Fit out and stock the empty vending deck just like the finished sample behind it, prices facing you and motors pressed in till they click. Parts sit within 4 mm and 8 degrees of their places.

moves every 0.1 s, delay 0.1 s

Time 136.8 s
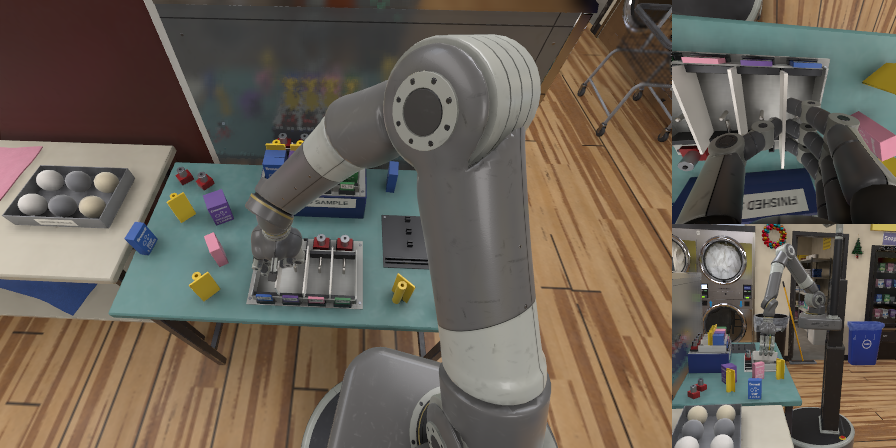C555 R466683345488599507401487505000t500487676i530509678m500509678r470510678e529539308 E515556

R500504499
R500504497
R500504498499500500500
R500505501497500500500
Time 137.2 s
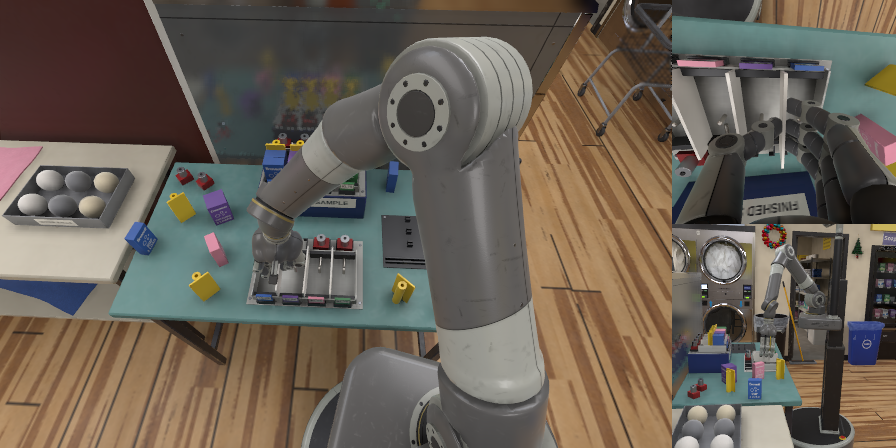C555 R466686344487599507401487505000t500487676i530509678m500509678r470510678e528540309 E515556

R500508502496500500500
R501511503496500500500
R500510502497500500500
R500508501
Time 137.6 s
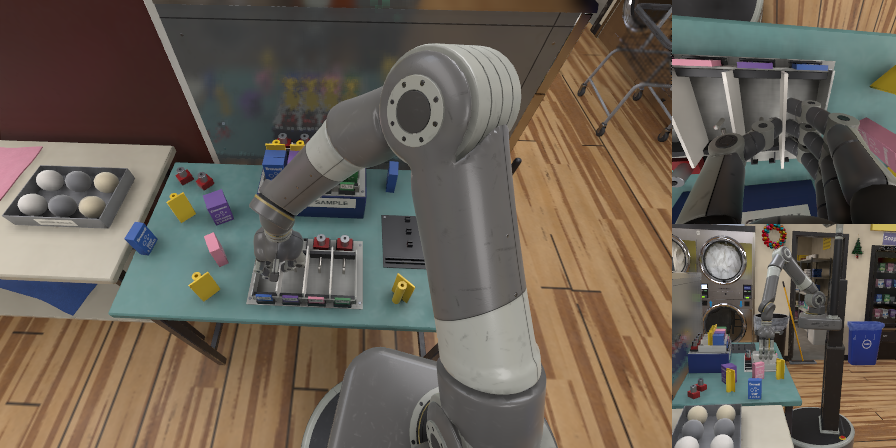C555 R466690345488599502401488506000t500487676i530509678m500509678r470510678e529544313 E515556

R501505501
hold
R500500500
hold
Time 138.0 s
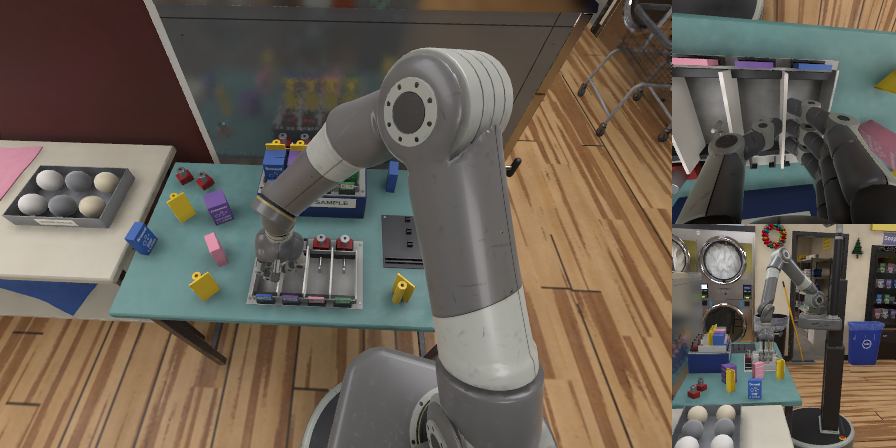C555 R466692345488599501401488506000t500487676i530509678m500509678r470510678e529546315 E515556

hold
R500500500t500511495i500494498m500495498r500495498
R500501500t500504498i500498499m500498499r500498499
Rt500499500i500501500m500501500r500501500
Rt500498500i500502500m500502500r500502500
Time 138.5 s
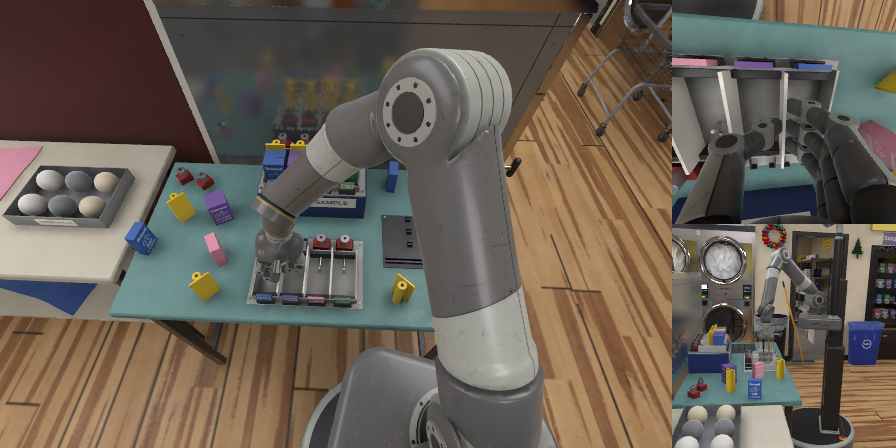C555 R466692345488599501401488506000t500487676i530509679m500510678r470510678e528546315 E515556

R500498500t500497500i500503500m500503500r500503500
R500497500t500496500i500504500m500504500r500504500
R500491500t500488500i500514499m500512500r500512500
R501483500t500481500i500518499m500520500r500519500
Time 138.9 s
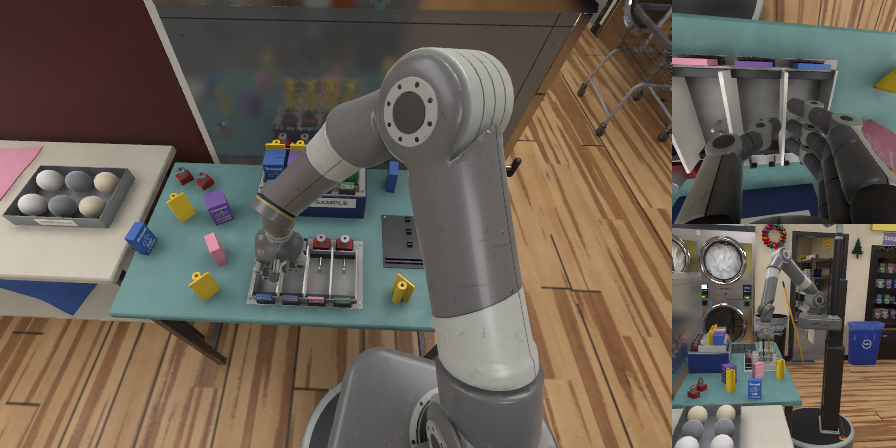C555 R466691345488599501401488506005t500484676i530512679m500513678r470513678e529545315 E515556

R502478500t500479500i500523499m500520500r500521500
R503478500t500484500m500516500r500516500
R512484502i500510500m500509500
R522490505499500499500
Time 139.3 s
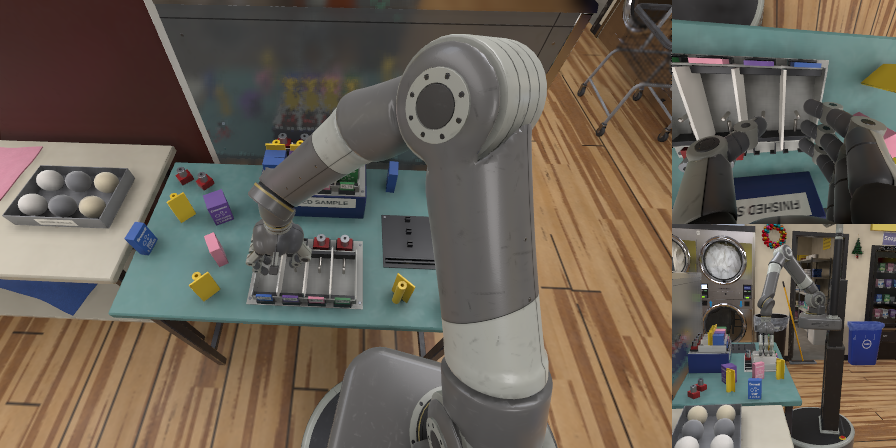C555 R466683345488599502401488506045t500465676i530534678m500533678r470534678e532541311 E515556

R533493509499500498500
R540494512499501498500
R546495514499501497500
R549496516500501497500
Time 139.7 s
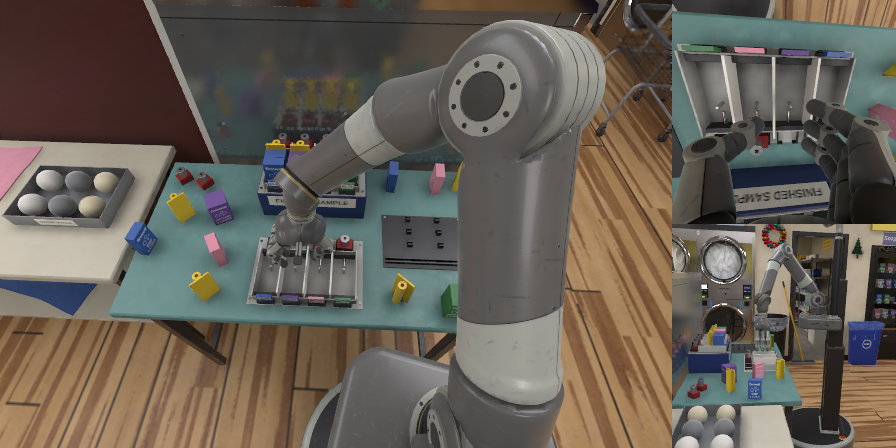C555 R482679350490600501401490507053t500460676i530537678m500537678r470537678e541537309 E515556

R550497518500501497500
R550497519500500497500
R549496521499500496500
R548496523499501496500
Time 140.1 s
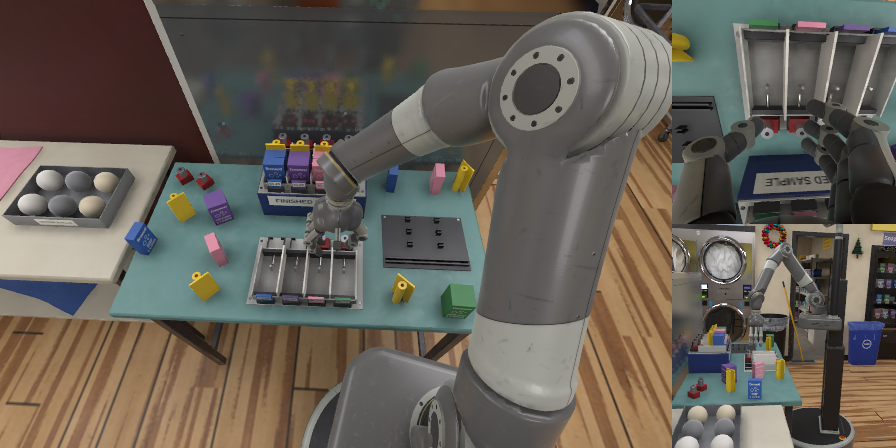C555 R504677358494600501400494507053t500460676i530537678m500537678r470537678e551536307 E515556

R547496525500501496500
R547496526500501496500
R546496527500501497500
R545496528500501497500
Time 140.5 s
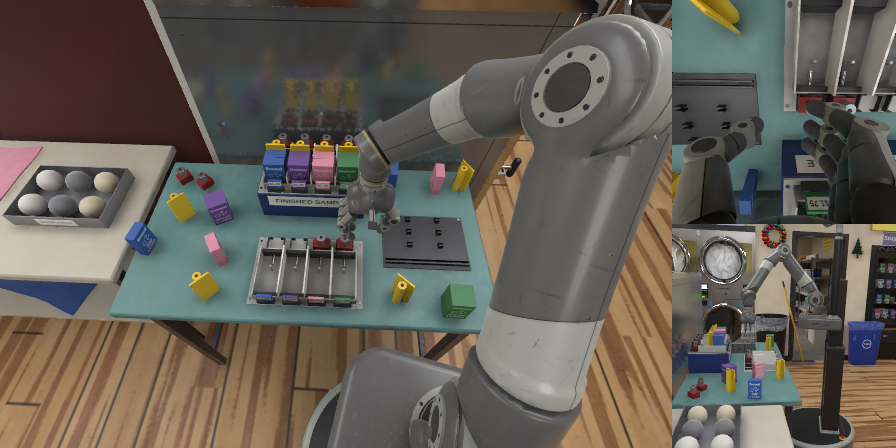C555 R523675367499600500400499508053t500460676i530537678m500537678r470537678e559536307 E515556

R544496530500501496500
R542496532500501496500
R542497533500501497500
R541496534500501497500e515515513
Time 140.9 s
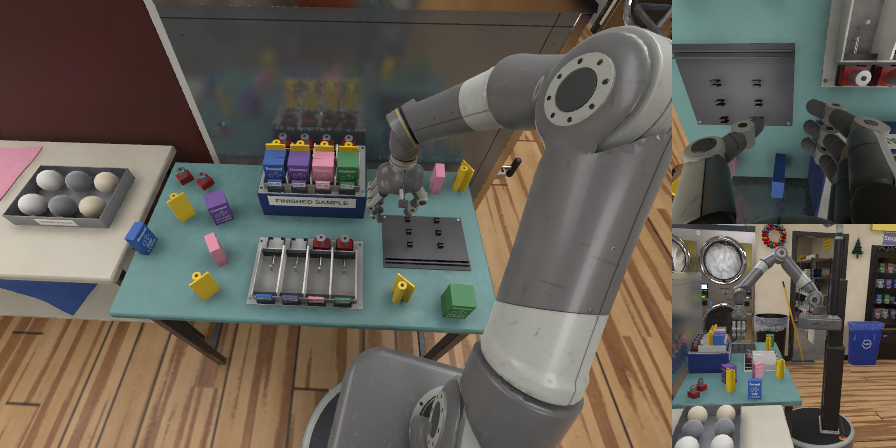C555 R545674383504600500401504510053t500460676i530537678m500537678r470537678e566540310 E515556

R540496535500501496500
R538496537500500496500
R537497539500500497500
R536497540500501497500
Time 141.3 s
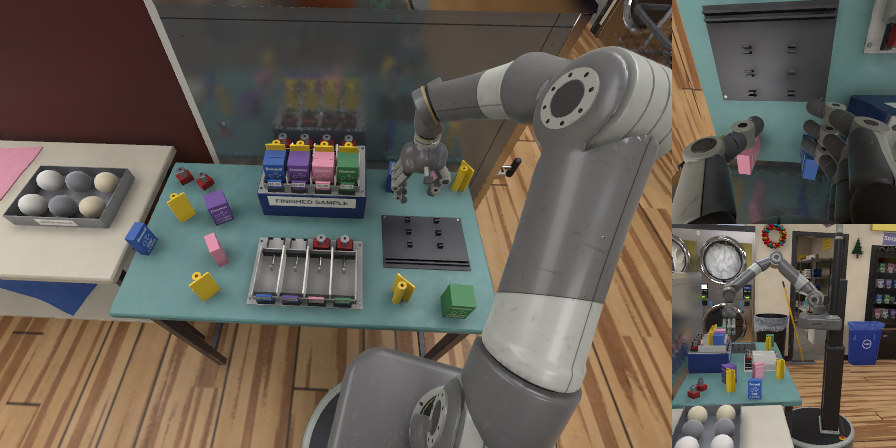C555 R562672399508600499401508510053t500460676i530537678m500537678r470537678e571548317 E515556

R535497540501501496500
R532496539501501496500
R528498536
R523500532500500498500
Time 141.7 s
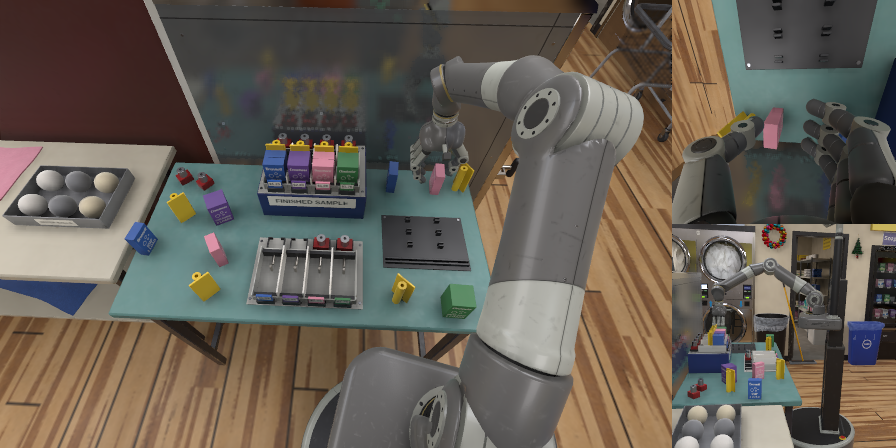C555 R576671414512599498401512512053t500460676i530537678m500537678r470537678e573560326 E515556

R519503526500500497500
R512505520
R507508511
R503510504
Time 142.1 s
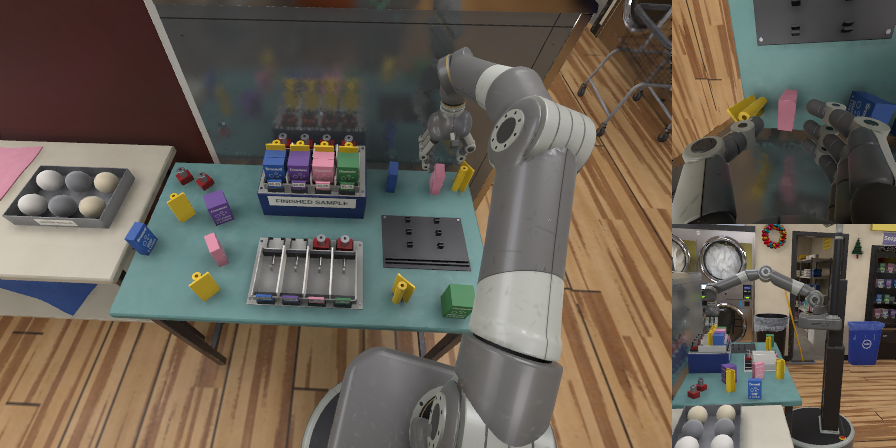C556 R585672426515599497402515512053t500460676i530537678m500537678r470537678e572573333 E515556

R501508500
R499504500
hold
R500500500
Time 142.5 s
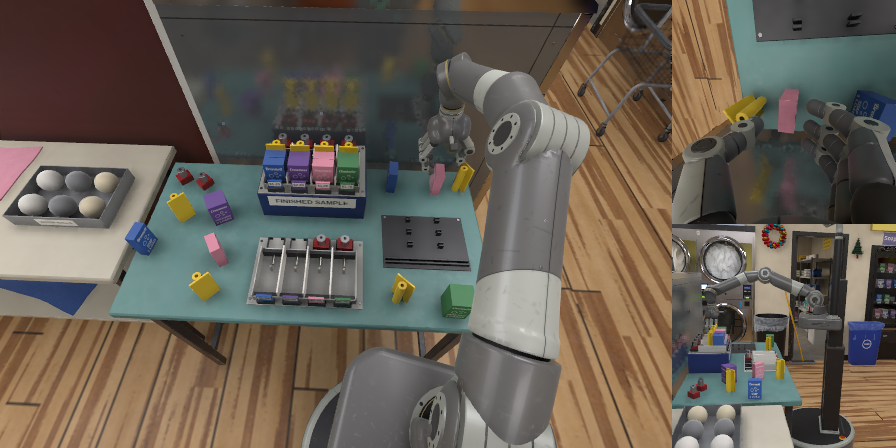C555 R585675427515599498402515512053t500460676i530537678m500537678r470537678e572575335 E515556

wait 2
R501504500502500509500t500505500i500496500m500495500r500496500
R502508500503500517500t500512500i500489500m500488500r500488500
R505512499502500515500t500513500i500489500m500488500
R502514500501500509500t500513500i500489500m500487500r500488500
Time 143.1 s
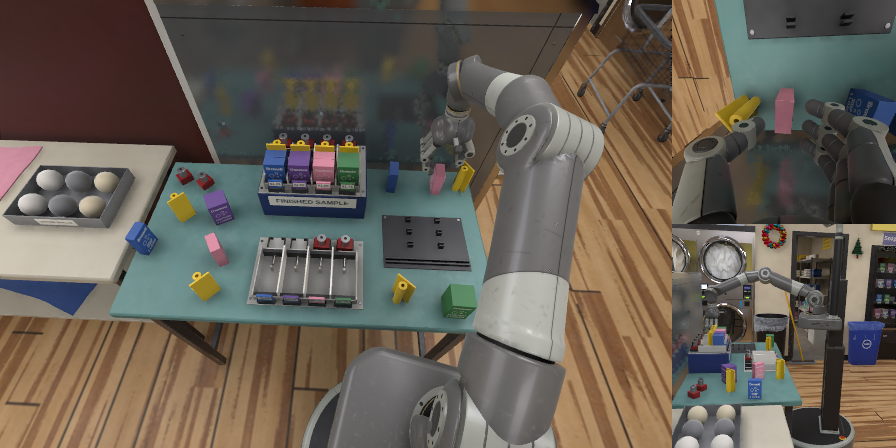C555 R585677427503600500401503512046t500464676i530534678m500533678r470534678e579576333 E515556

R499514501t500506500i500495500m500494500r500495500
R500512500t500506500i500496500m500495500r500495500
R501508499t500501500i500496500m500499500r500496500
R500504500t500504499i500499500m500497499r500499500
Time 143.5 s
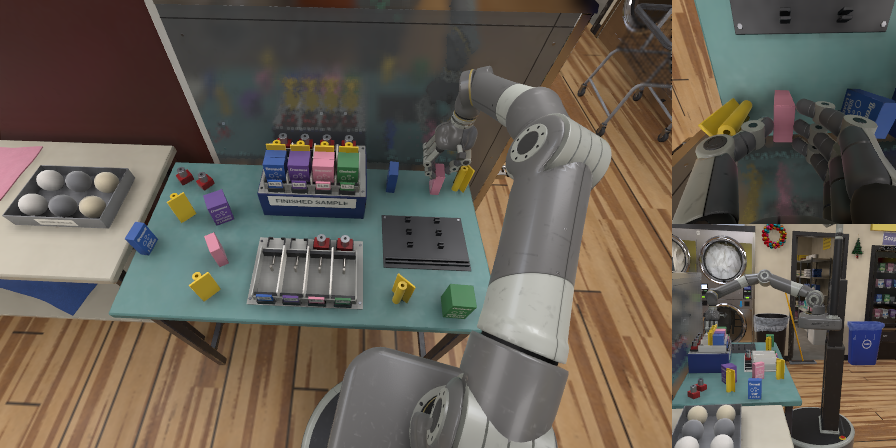C555 R585683427495600501401495512025t500474676i530524678m500523679r470524678e582580333 E515556

R499502500t500510497i500497499m500494498r500497499
R500502500t500516494i500495498m500491497r500494498
Ri500494498
Ri500493498m500490497r500493498
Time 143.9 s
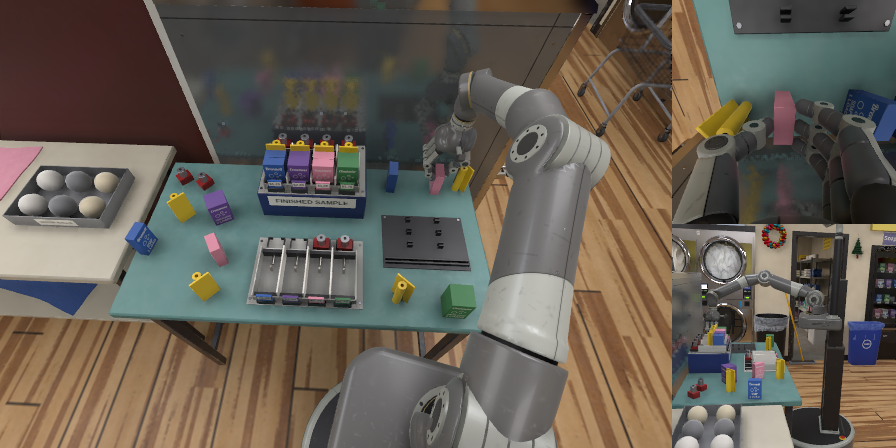C555 R585683427495600501401495512023t500476676i530523678m500522678r470522678e582581334 E515556

R500500500
R500492500
R499484499
R496481496500502500500
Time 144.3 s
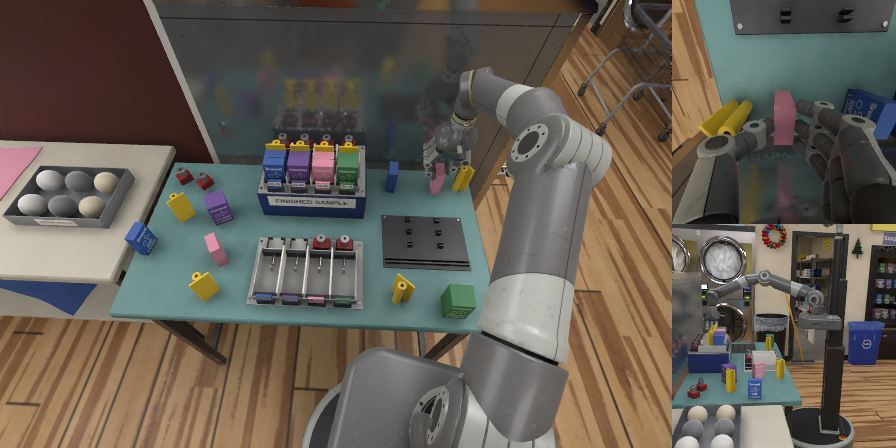C556 R585681427495600501401495512022t500477676i530523678m500522678r470522678e582580333 E515556

R491484490500505500500
R483487483500508501500
R475489476500511501500
R469491469500514500500e495464480
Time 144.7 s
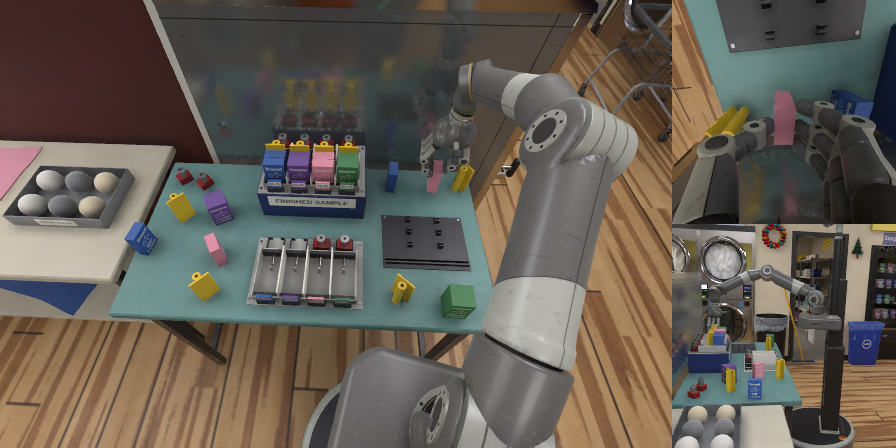C556 R581676422495600502402495519022t500477676i530523678m500522678r470522678e582571329 E515556

R464492464499516500500
R462492462499517501500
R461492462500517501500
R461492461500517501500
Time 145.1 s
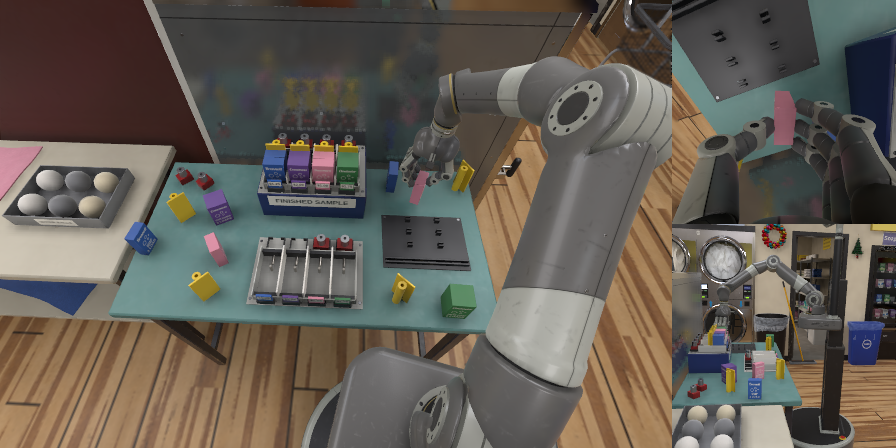C555 R563671406495600503411494545022t500477676i530523678m500522678r470522678e578554320 E515556

R461492461499517501500
R462492462499518501500
R462492462499518500500
R461492462499517500500
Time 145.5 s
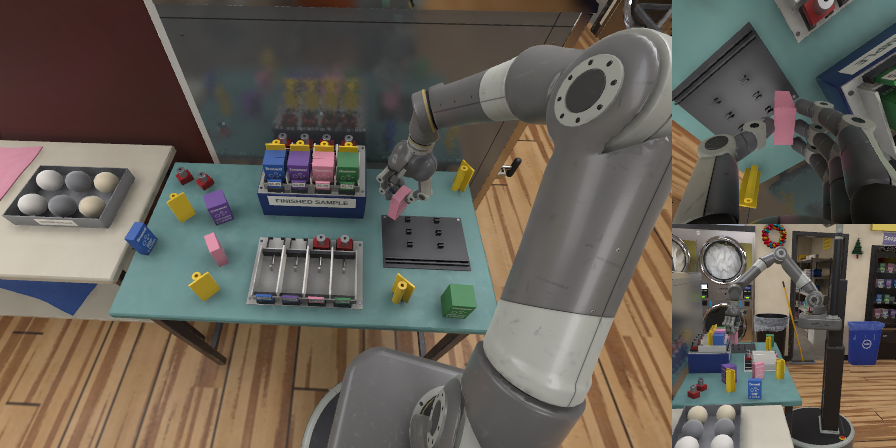C555 R546668389496600505426493567022t500477676i530523678m500522678r470522678e568540310 E515556

R460493462500517501500
R462493462500517501500
R462493461499518501500
R461493461499518500500
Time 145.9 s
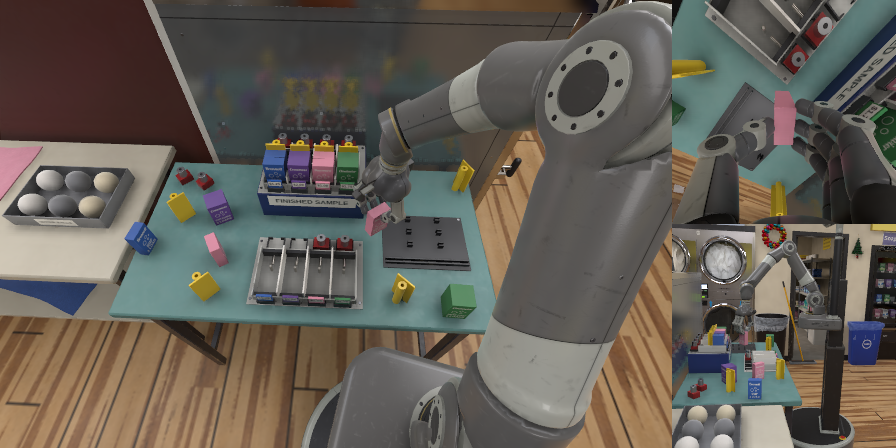C555 R531665374497600507444493582022t500477676i530523678m500522678r470522678e557531299 E515556

R461495462500517500500
R461496462500517501500
R461497462500518501500
R462497462500518500500
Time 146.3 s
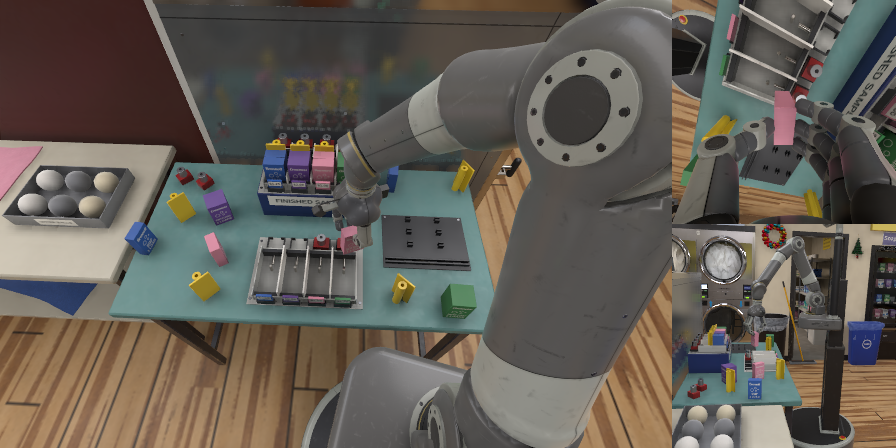C555 R512663355498600508471492595022t500477676i530523678m500522678r470522678e547525288 E515556

R462498463500517500500
R466499466499515500500
R472501472499512501500
R479504479500510501500
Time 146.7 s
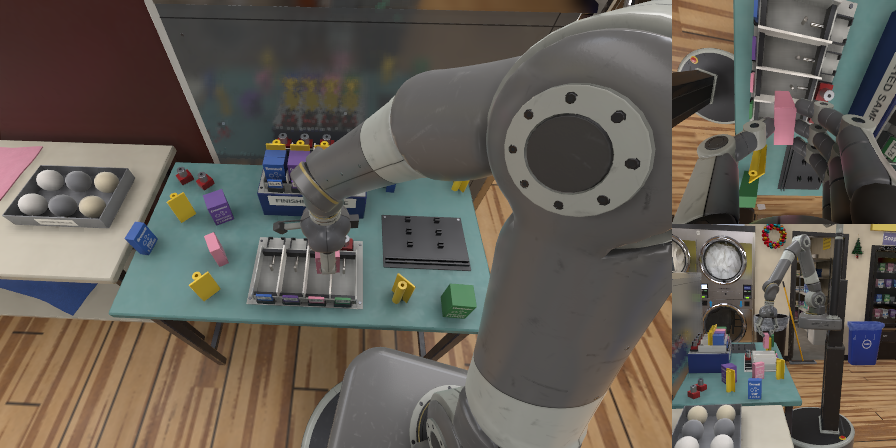C555 R496662339500600508496492600022t500477676i530523678m500522678r470522678e539522281 E515556

R484506485500507500500
R491510491500504500500
R498512497
R501509500
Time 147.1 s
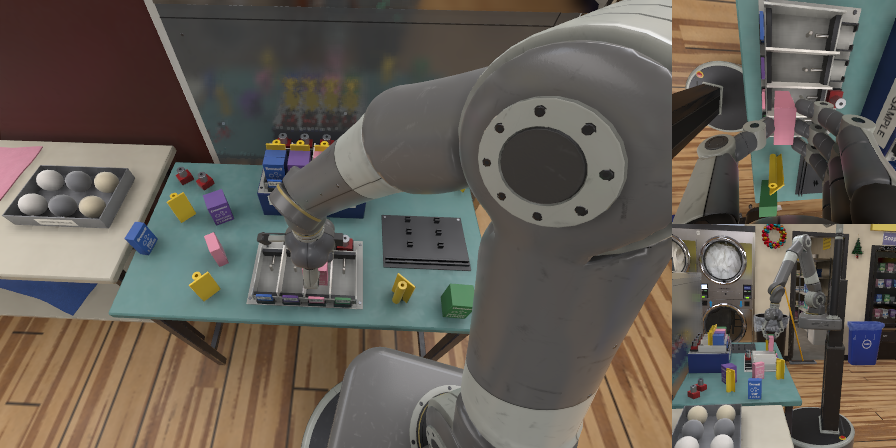C555 R491665334501600509505491599022t500477676i530523678m500522678r470522678e535522280 E515556

hold
R499500500
R500500500
hold
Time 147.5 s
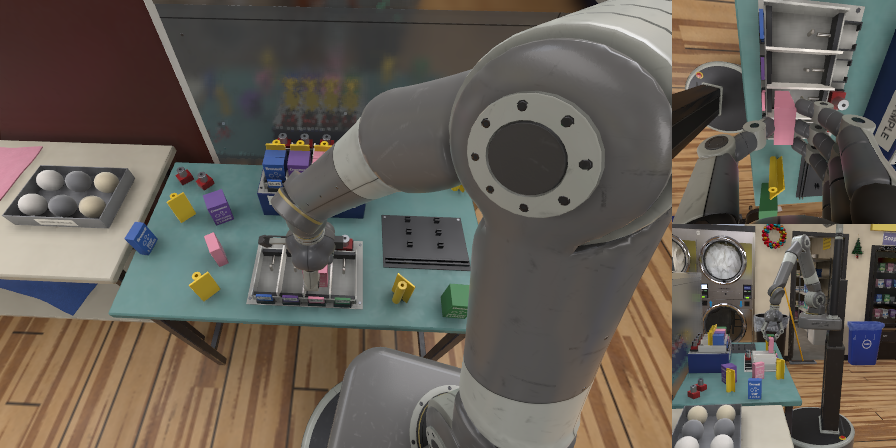C555 R490668333501600509505491600022t500477676i530523678m500522678r470522678e534523282 E515556

hold
Rr500492497
hold
R500500500
R500501499499500500500
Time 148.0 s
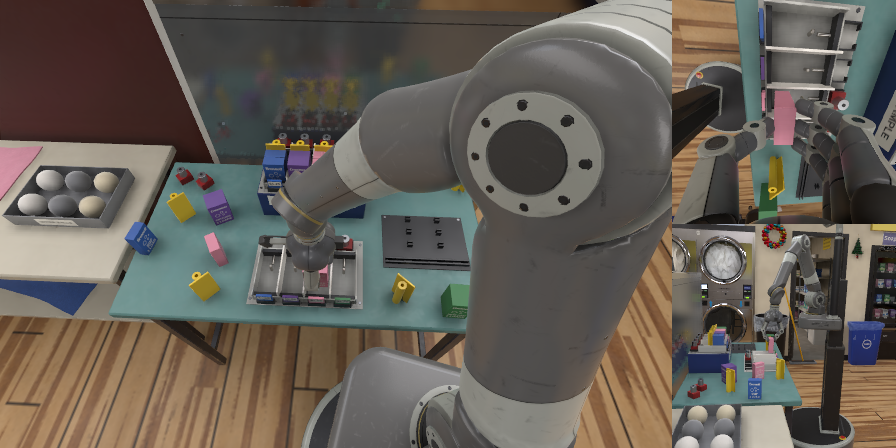C555 R491668333501600509505491600022t500477676i530523678m500522678r470522678e534523282 E515556

R500504499498500500500
R500508499498500500500
R500512499
R500516499
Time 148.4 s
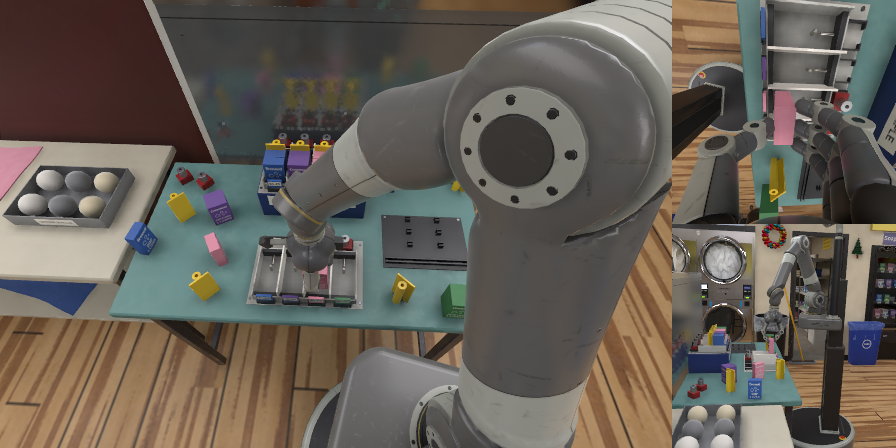C555 R491670333501600506505494600022t500477676i530523678m500522678r470522678e534524284 E515556

R501518499
R501518499
R500517499
R500513499
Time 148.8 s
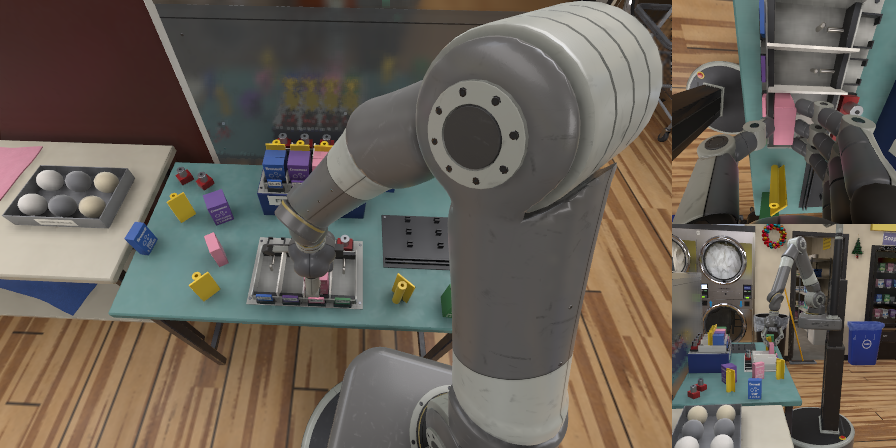C556 R491677333501600506505494600022t500477676i530523678m500522678r470522678e531527290 E515556

R500509499
R500505500
R500503500
hold
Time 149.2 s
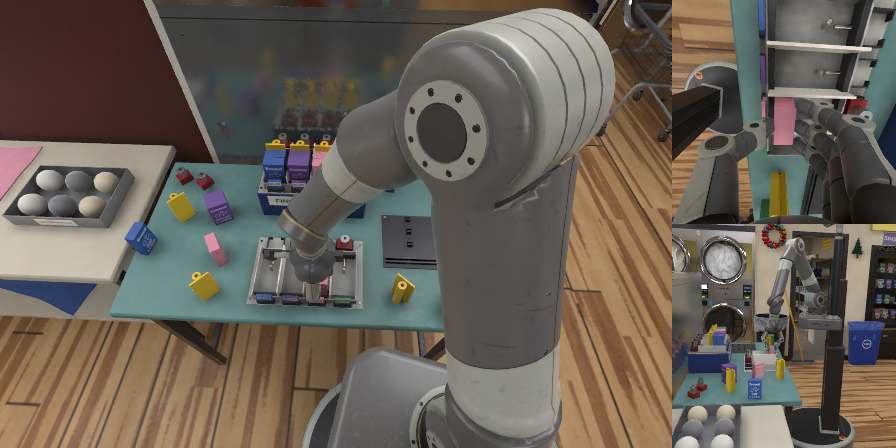C555 R491682332501600506505494600022t500477676i530523678m500522678r470522678e528529293 E515556

hold
Rt500511497i500495499m500492498r500494499
R501501500t500504499i500498499m500497499r500498499
Rt500499500i500501500m500501500r500501500
R500499500t500498500i500502500m500502500r500502500
R500492500t500497500i500503500m500503500r500503500
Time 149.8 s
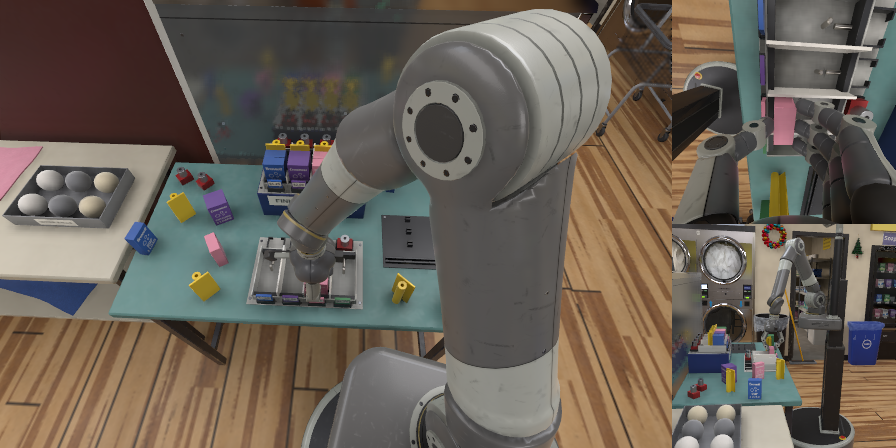C555 R491682333501600506505494600025t500475676i530524678m500523678r470523678e528529293 E515556

R500483500t500496500i500504500m500504500r500504500
R501476500t500487500i500512500m500512500r500512500
R502475503500499500500t500487500m500512500r500512500
R507479512500495500500i500509500
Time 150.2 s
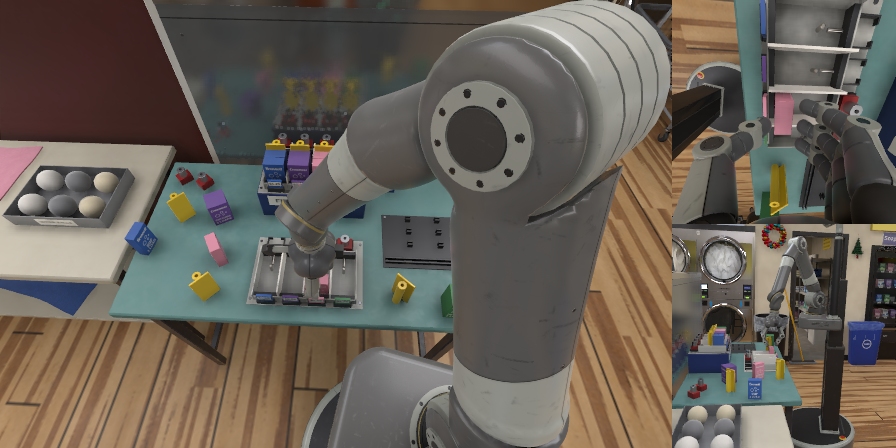C555 R491674333501600507505493600039t500468676i530531678m500531679r470530678e531526288 E515556

R512483521499491500500
R518484530499487500500
R522482536500484500500r500501500
R524482539500482500500e521502509
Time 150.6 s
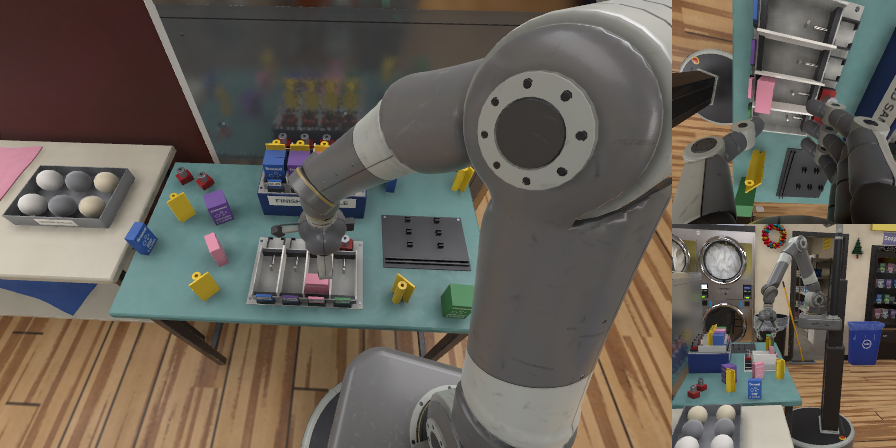C555 R497666343500600506488494599053t500460676i530537678m500537678r470537678e538524286 E515556

R525482540500482500500
R526482542500482500500
R525482542500481500500
R525482541500481499500
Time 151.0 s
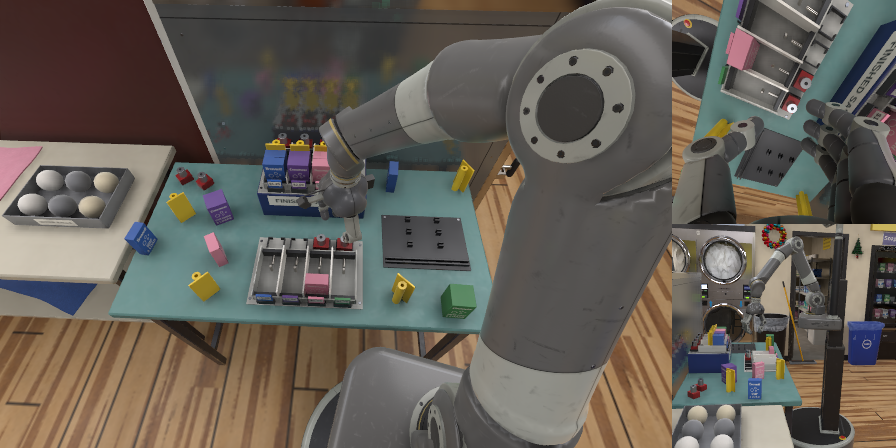C555 R508658361498600506462494592054t500460676i530537678m500537678r470537678e546525290 E515556

R526483541500482499500
R526483542500482500500
R525483541500482500500
R525486541500481500500
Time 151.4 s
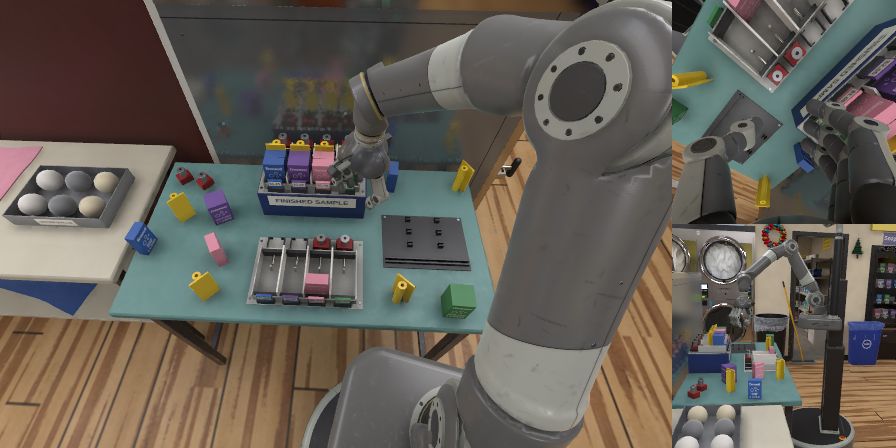C555 R519650380496600504437494578054t500460676i530537678m500537678r470537678e553529297 E515556

R525490541500481500500
R525495542500482500500
R525501542501482500500
R525511541501482499500
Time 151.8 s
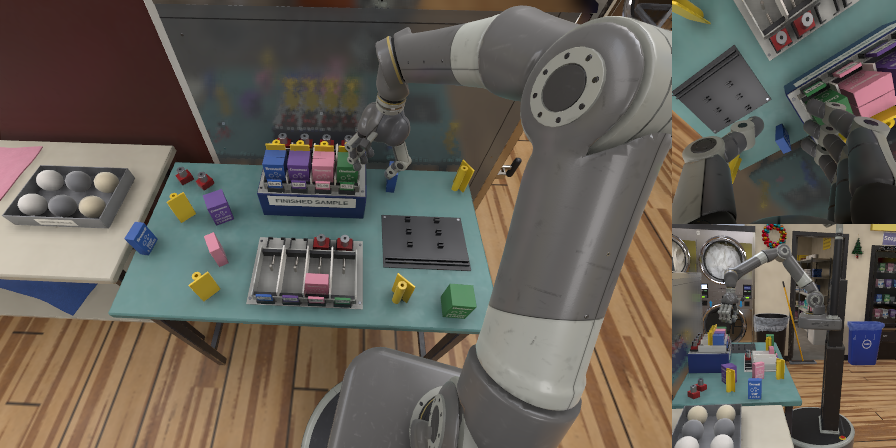C555 R530646398495600502418494557054t500460676i530537678m500537678r470537678e560537308 E515556

R524520540501482499500
R523529538501483500500
R522534535501484500500
R520535532501486500500
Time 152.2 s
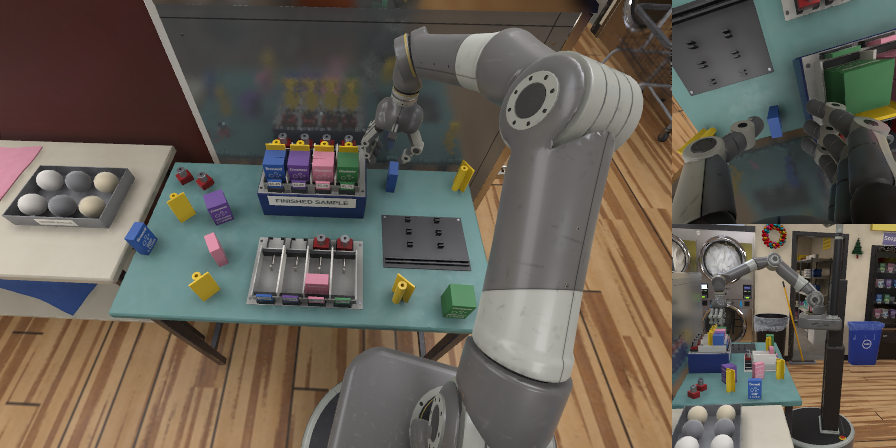C556 R541656415495600501406495532054t500460676i530537678m500537678r470537678e565552322 E515556

R516533529501488500500
R513530524501490499500
R510526517501492499500
R505520509
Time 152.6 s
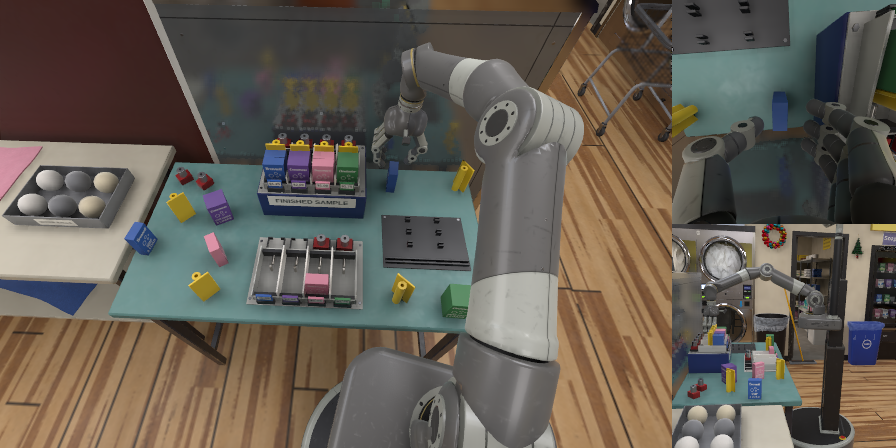C556 R548670427495600500401495515054t500460676i530537678m500537678r470537678e566569333 E515556

R502514503501499500500
R500508500
R500504500
hold
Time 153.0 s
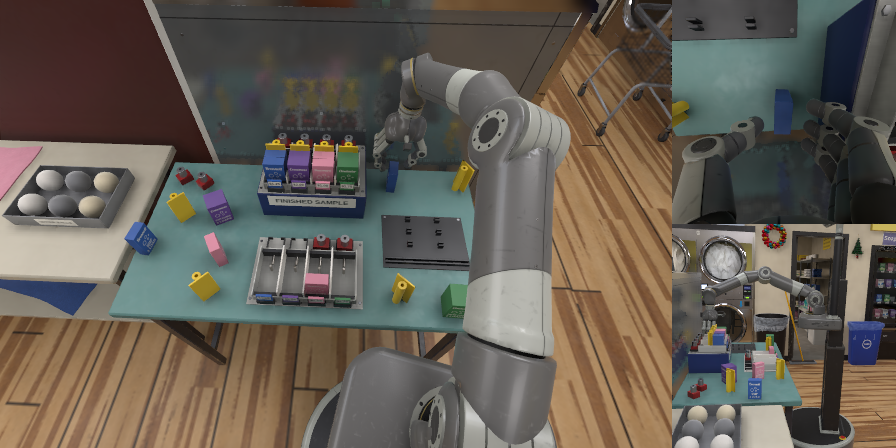C555 R549676428495600500401495513054t500460676i530537678m500537678r470537678e566575336 E515556

hold
hold
R499503501t500509500i500492500m500491500r500492500
R499507501501500500500t500512500i500488500m500487500r500488500
R499510501t500513500i500488500m500487500r500488500
